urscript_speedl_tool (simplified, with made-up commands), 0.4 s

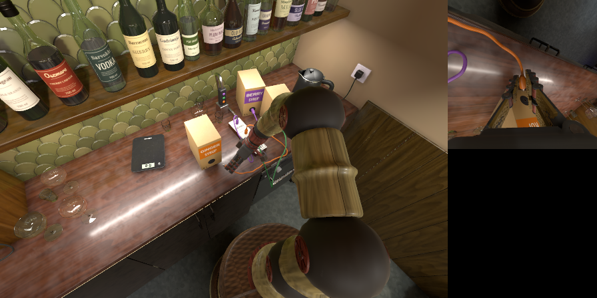R 37 859 481, -44 89 -13, -45 -34 -83, 15. Base. Camera 921, 0 83 56, 100 0 0

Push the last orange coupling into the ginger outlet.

speedl(in_tool([-0.026, 0.058, 0.030, -0.02, -0.18, 0.68]), a=5)
rq_move(255)
set_base([0.000, 0.000, 0.000])
